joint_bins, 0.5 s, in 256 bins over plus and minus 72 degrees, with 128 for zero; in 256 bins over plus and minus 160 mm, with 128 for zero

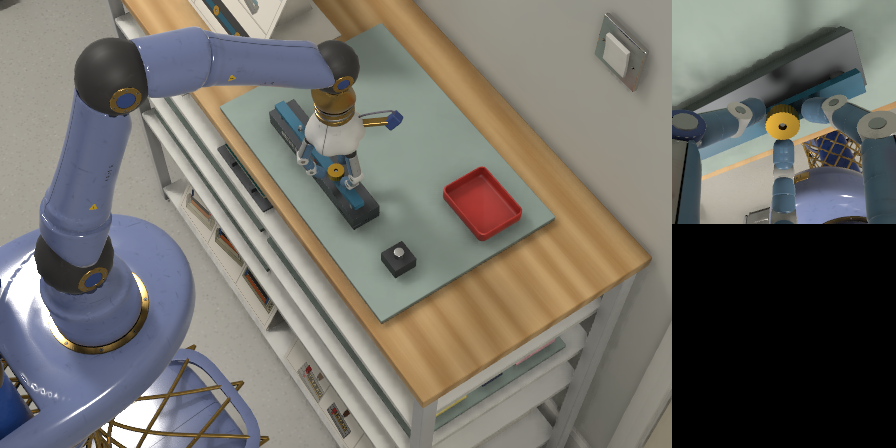R joints 0 17 -12 104 4 60 138, 478 -80 940, -1 0 -100, -88 -47 1, 33, tips 0 -25 146, 21 12 146, -21 12 147. Torso joints 456. Base. Camera -114 -894 2412, 31 42 -85, 79 -62 -3

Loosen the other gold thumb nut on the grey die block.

114 129 112 128 134 128 182 37 128 133 128 124 125 129 132 126 128 128 128 128 128
